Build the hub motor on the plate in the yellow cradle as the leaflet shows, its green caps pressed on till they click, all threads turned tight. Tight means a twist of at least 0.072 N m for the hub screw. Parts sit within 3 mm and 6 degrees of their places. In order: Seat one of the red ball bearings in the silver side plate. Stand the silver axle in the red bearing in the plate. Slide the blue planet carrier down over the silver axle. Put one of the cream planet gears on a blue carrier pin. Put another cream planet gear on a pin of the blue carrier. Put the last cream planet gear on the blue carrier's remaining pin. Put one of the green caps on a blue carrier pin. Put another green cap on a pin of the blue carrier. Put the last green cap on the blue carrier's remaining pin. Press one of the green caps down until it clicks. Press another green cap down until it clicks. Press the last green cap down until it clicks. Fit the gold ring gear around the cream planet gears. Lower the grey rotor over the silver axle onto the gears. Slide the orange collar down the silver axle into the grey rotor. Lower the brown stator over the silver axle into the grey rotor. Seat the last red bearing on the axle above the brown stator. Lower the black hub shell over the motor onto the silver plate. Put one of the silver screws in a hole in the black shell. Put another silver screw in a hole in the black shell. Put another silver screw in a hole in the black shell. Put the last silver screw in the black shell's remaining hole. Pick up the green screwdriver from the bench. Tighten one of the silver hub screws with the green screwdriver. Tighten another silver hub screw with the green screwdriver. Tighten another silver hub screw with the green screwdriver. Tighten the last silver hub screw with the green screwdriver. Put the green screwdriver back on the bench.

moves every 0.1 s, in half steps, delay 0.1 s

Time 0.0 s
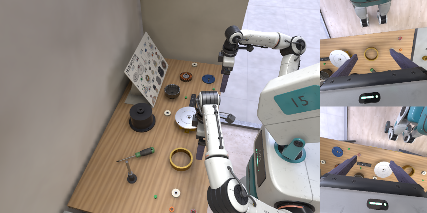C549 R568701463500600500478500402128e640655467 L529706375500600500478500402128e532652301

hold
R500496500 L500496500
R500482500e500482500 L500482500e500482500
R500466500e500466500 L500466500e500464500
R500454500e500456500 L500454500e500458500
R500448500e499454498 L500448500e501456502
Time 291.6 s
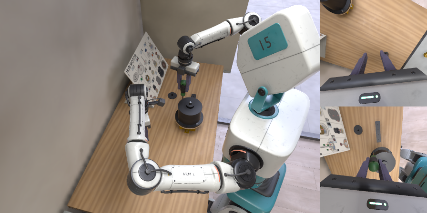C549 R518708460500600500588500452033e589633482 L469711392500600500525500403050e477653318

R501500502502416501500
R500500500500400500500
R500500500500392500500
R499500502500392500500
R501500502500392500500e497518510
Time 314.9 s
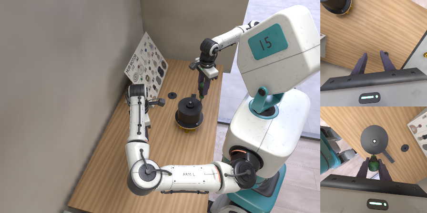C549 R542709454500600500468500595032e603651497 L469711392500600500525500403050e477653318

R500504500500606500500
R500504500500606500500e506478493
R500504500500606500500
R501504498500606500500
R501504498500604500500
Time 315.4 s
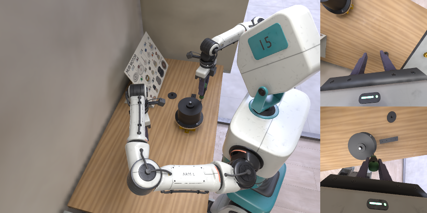C549 R542709454500600500563500578032e605646495 L469711392500600500525500403050e477653318

R501504498500604500500e507476489
R501504498500602500500
R500504500500590500500
R500504500500572500500
R500504500500542500500
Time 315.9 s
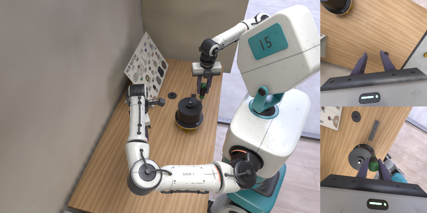C549 R542709454500600500600500494032e606640493 L469711392500600500525500403050e477653318

hold
hold
R500496500
R500490500498496499500
R500490500500470500500
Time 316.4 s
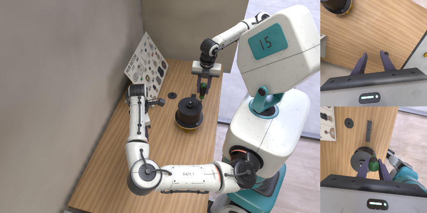C549 R542709454500600500597500476032e606639492 L469711392500600500525500403050e477653318

R500494500500440500500e498506501
R500498500500416500500
R499498502500400500500
R501500502500394500500
R499500502500392500500e494520509
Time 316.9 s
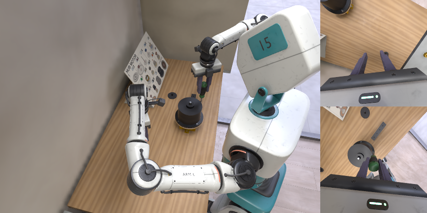C549 R542707454500600500593500537032e606642494 L469711392500600500525500403050e477654318

R500500500500392500500
R500500500500392500500
R499500502500390500500
R499500502500392500500e494518507
R498500499500392500500
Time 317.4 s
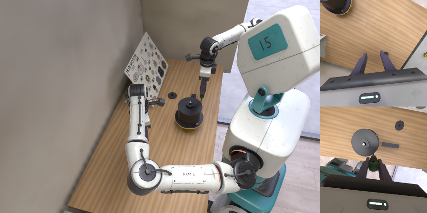C549 R542707454500600500515500599032e603649496 L469711392500600500525500403050e477654318

R498500499500392500500
R500500500500392500500e493516504
R498500499500392500500
R498500499500390500500
R500500500500390500500e493516502
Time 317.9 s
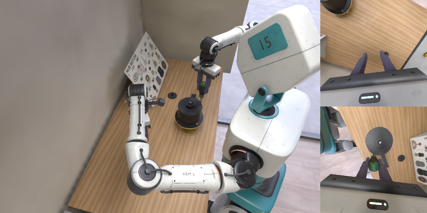C549 R542707454500600500423500564032e601654498 L469711392500600500525500403050e477653318

R500500500500392500500
R501500498500392500500
R499500498500392500500
R498500499502392499500e496498499
R500500500502392501500e499488496
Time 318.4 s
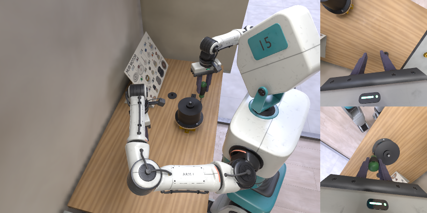C549 R541707454500600500406500465032e599659499 L469711392500600500525500403050e477653318

R501498498500394500500
R501500498500408500500e498508501
R500500500500426500500e504492499
R500500500500458500500
R500498500500486500500
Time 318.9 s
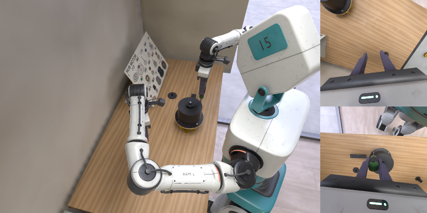C549 R541708454500600500470500405032e599658499 L469711392500600500525500403050e477654318

hold
hold
R501508498e502494499
R501514498500506500500e504498501
R500510500500530500500
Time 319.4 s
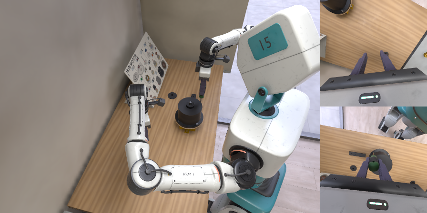C549 R541708454500600500476500403032e599657498 L469711392500600500525500403050e477653318

R499504502500558500500
R499504502500584500500
R499504502500602500500e507482496
R499504502500610500500
R499504502500610500500
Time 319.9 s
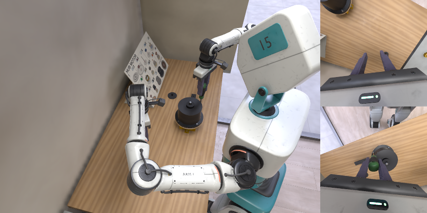C549 R541709454500600500432500427032e600655498 L469711392500600500525500403050e477653318

R501504502500610500500
R501504502500610500500e512478495
R502504501500610500500
R502504501500610500500
R502504501500610500500
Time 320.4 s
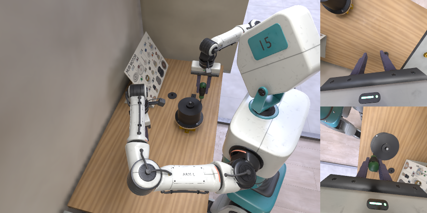C549 R541709454500600500405500532032e603650497 L469711392500600500525500403050e477654318

R502504501500610500500e510480494
R502504501500610500500
R502504501500610500500
R500504500500610500500e507476489
R501504498500610500500
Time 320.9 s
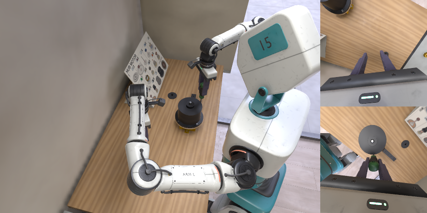C549 R542709454500600500480500598032e605645495 L469711392500600500525500403050e477653318

R501504498500610500500
R501504498500608500500e507476489
R501504498500608500500
R501504498500610500500
R500504500500610500500e506474485
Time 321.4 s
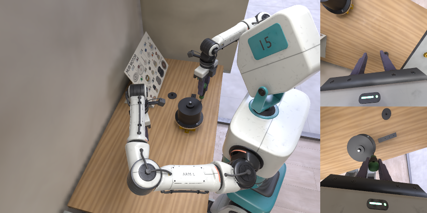C549 R542709454500600500574500567032e607638492 L469711392500600500525500403050e477653318

R500504500500606500500
R501504498500594500500
R500504500500574500500
R500504500500542500500
R500504500500514500500
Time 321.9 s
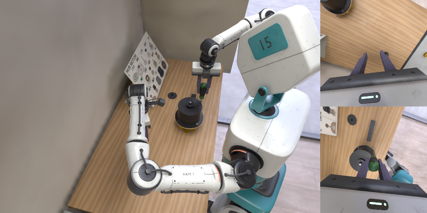C549 R542709454500600500598500482032e608633488 L469711392500600500525500403050e477653318

hold
hold
R500496500
R500490500500496500500
R500490500500470500500
R500494500500440500500e500510506
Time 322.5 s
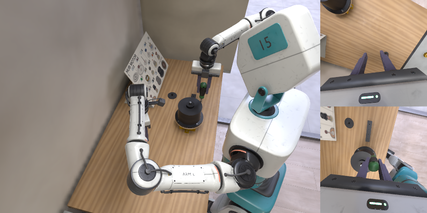C549 R542708454500600500597500477032e608632488 L469711392500600500525500403050e477653318

R500498500500416500500
R500500500500400500500
R501500502500394500500
R501500502500392500500e494522513
R500500500500392500500
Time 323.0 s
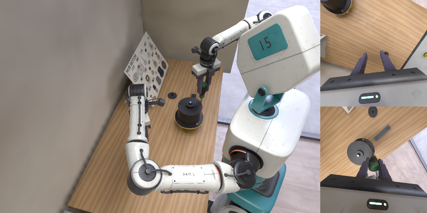C549 R542708454500600500584500555032e607638492 L469711392500600500525500403050e477654318

R498500499500392500500
R499500502500392500500e493522511
R499500502500392500500
R500500500500390500500
R498500499500390500500e492518506
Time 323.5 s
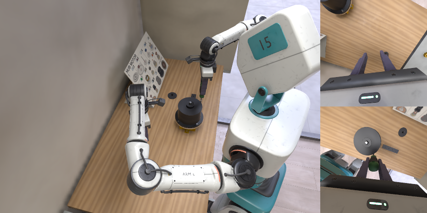C549 R542708454500600500495500600032e605644495 L469711392500600500525500403050e477653318

R498500499500392500500
R498500499500392500500
R500500500500392500500
R500500500501392498500e493514504
R500500500501392498500
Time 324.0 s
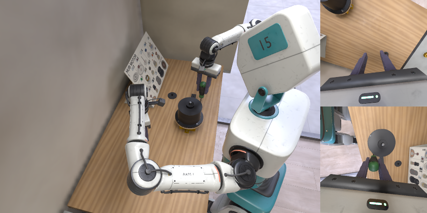C549 R542708454500600500411500546032e603650497 L469711392500600500525500403050e477653318

R498498499500392500500
R498500499500392500500
R501500498500390500500e493514502
R501500498500390500500
R501498498500394500500
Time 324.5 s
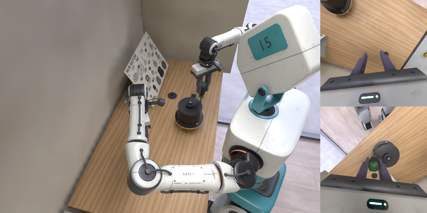C549 R541708454500600500416500446032e601655498 L469711392500600500525500403050e477654318

R501500498500408500500
R500500500500428500500e496508501
R500500500502458501500
hold
hold
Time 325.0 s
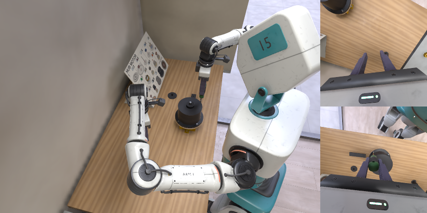C549 R541707454500600500473500404032e599658498 L469711392500600500525500403050e477654318

hold
R500508500
R500514500500504500500
R500510500500530500500
R500504500500560500500
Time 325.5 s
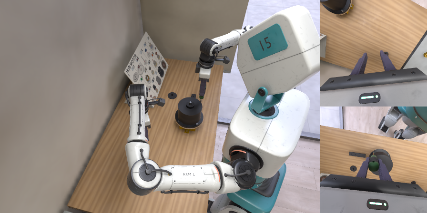C549 R541709454500600500474500403033e599659499 L469711392500600500525500403050e477654318

R499504502500584500500
R499504502498602499500e511482499
R499504502500608500500
R500504500500610500500
R502504501500610500500
